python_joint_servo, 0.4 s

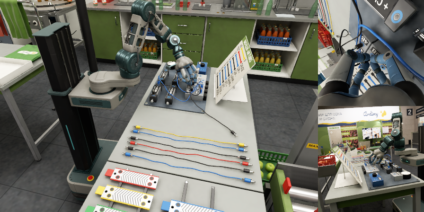R joints -11 -44 19 127 49 30 -49, 566 121 924, 49 -46 -75, 33 89 -33, 7, tips 0 -16 156, 10 0 153, 0 9 153, -19 0 156. Torso joints 567. Base. Camera 572 -1043 1584, -14 80 -59, 99 17 -1
arm.servo_j([-0.194, -0.761, 0.335, 2.214, 0.862, 0.517, -0.849])
arm.gripper.move(0.007)
arm.move_thumb(0.000, -0.016, 0.156)
arm.move_index(0.010, 0.000, 0.153)
arm.move_middle(0.000, 0.009, 0.153)
arm.move_ring(-0.019, 0.000, 0.156)
torso.move(0.567)
base.move(0.000, 0.000, 0.000)

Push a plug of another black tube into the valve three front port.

arm.servo_j([-0.193, -0.759, 0.317, 2.208, 0.862, 0.531, -0.872])
arm.gripper.move(0.000)
arm.move_thumb(0.000, -0.005, 0.150)
arm.move_index(-0.001, 0.000, 0.146)
arm.move_middle(0.000, -0.001, 0.146)
arm.move_ring(0.001, 0.000, 0.146)
